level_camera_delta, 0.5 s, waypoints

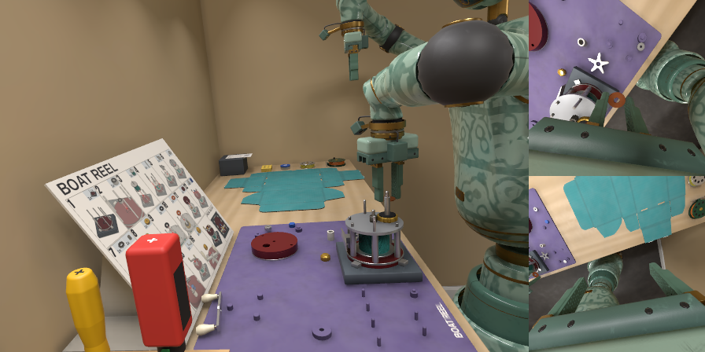R 276 -12 1112, 0 100 0, 19 0 98, 110. L 235 235 696, 0 100 0, 97 0 23, 29. Base. Camera 358, -2 24 97, 100 10 0

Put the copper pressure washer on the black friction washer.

R500500500 L475433428500454499496 B500500500
